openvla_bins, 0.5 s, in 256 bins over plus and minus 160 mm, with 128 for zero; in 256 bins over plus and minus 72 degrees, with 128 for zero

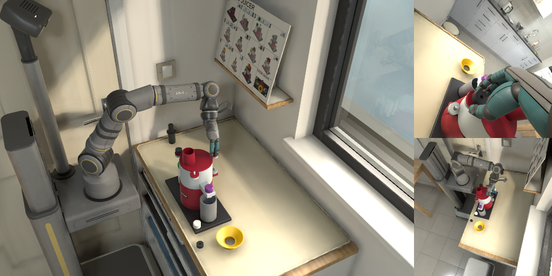R 25 45 1463, 0 78 62, 5 62 -78, 23, tips 13 21 104, 20 57 107, 3 55 105. Base. Camera 1177, 0 -78 -62

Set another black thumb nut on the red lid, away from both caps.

126 126 128 128 49 66 96 128 127 128 127 131 126 129 132 128 128 128 128
